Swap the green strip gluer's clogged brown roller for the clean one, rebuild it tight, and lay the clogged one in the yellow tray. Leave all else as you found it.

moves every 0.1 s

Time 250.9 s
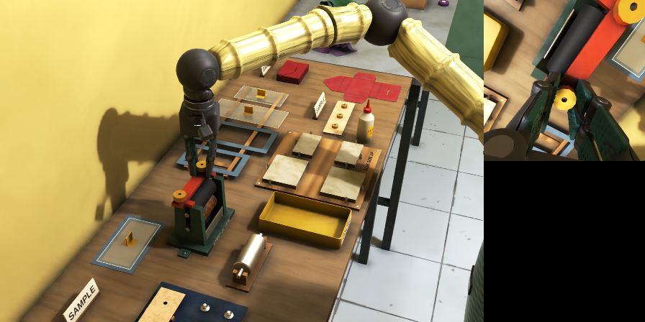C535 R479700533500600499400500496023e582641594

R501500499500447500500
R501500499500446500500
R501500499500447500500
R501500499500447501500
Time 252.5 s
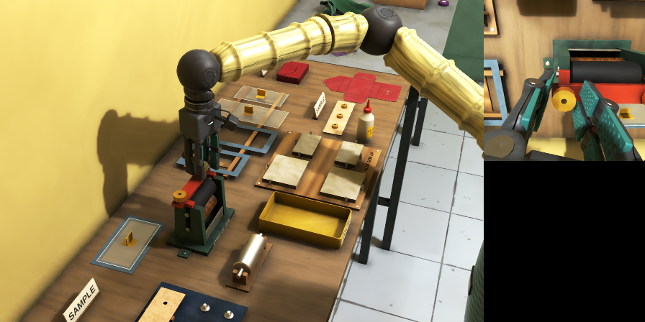C535 R479700533500600500433500426036e581647596

R500499499500553500500
R500499499500552500500
R500499500500552500500
R500500500500553500500
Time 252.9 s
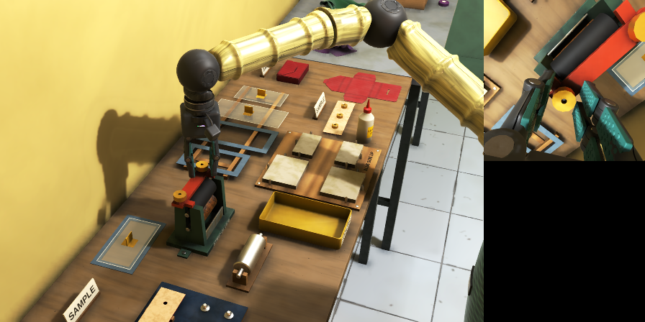C535 R479700532500600499400500495036e582641594

R500500500500553500500
R500499500500552500500
R500499500500553500500
R500499499500552500500
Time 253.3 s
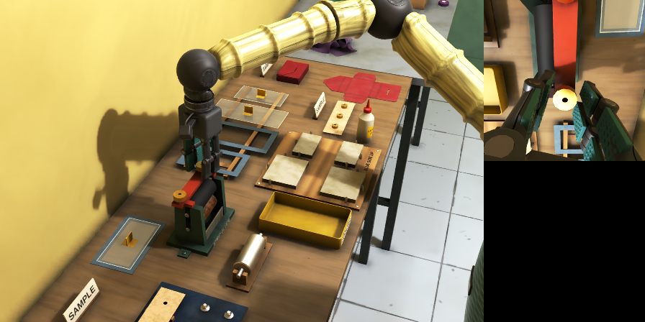C535 R479700532500600499427500568036e584634591

R500499499500552500500
R500499500500553500500
R501500501500554500500
R500500500500555500500
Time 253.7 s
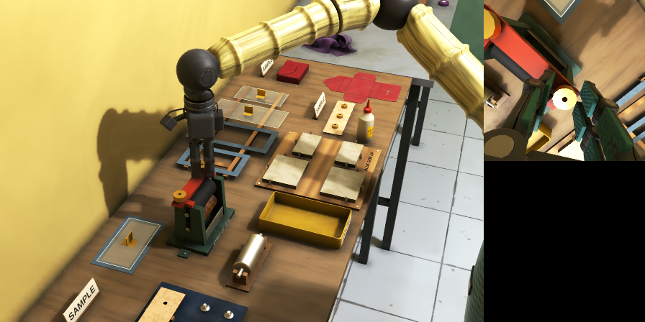C535 R479700533500600499498501600036e585627587

R500499499500555500500
R500499499500555500500
R501499500500555500500
R500500500500555500500
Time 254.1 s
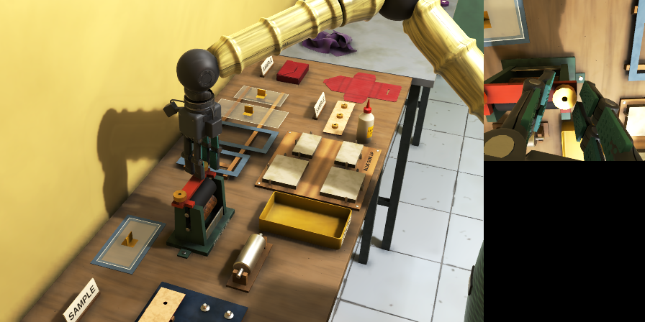C535 R479700532500600499564501577036e586618580

R500499500500555500500
R500499500500555500500
R500499500500555500500
R500499499500551500500
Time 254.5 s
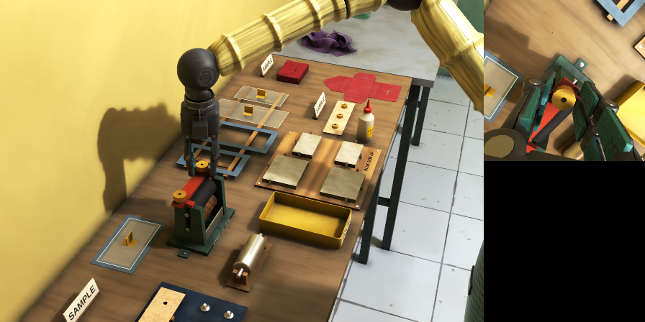C535 R479700532500600499600500495036e588610572

R500499499500544500500
R500500500500528500500
R500500500500511500500
R500500500
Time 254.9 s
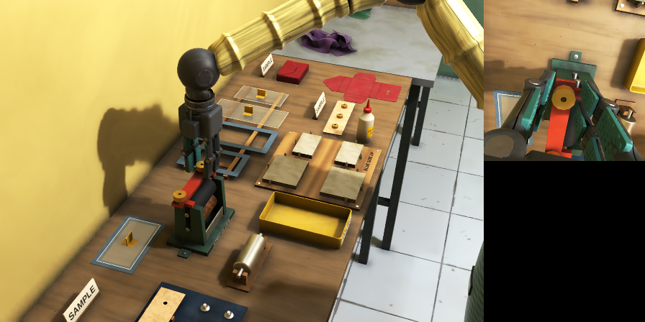C535 R479700532500600499588500453036e588605566

R500500500501500500477
hold
hold
hold
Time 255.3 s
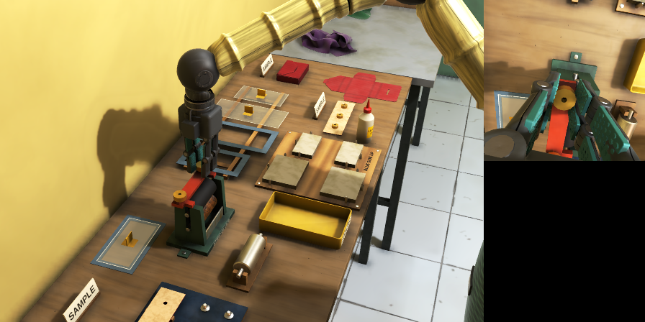C535 R479700532500600500588500453023e588605566

hold
hold
R501499499500483500500
R501500499500464500500
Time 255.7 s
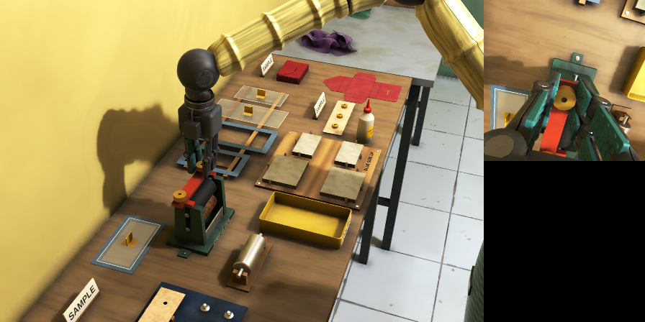C535 R479700532499600500595500468023e588606567

R501500499500453500500
R501500499500447500500
R501500499500445500500
R501500499500444499500
